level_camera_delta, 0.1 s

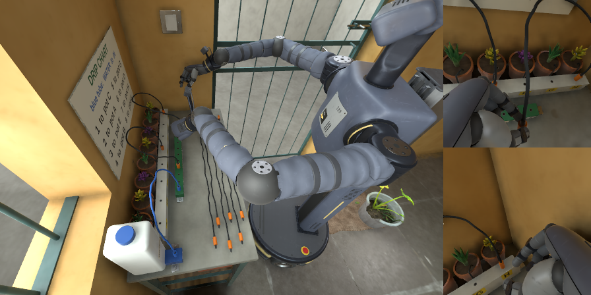R -151 536 857, -45 72 -53, -76 0 65, 9, tips 15 30 124, 15 64 125, 6 43 74, -10 40 66, -21 39 59. L -122 581 623, 10 69 72, 92 -34 20, 1, tips 16 -36 124, 16 -59 126, 7 -45 63, -10 -43 56, -22 -42 51. Base. Camera 751, 4 75 66, 100 -6 0

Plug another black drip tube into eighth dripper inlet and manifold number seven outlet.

R525479497498493501499t500500500i500500500m500500500r500500499l500501499 L488508521493483501499t501486495i503516495m500500500r500500500l501501501 B500500500
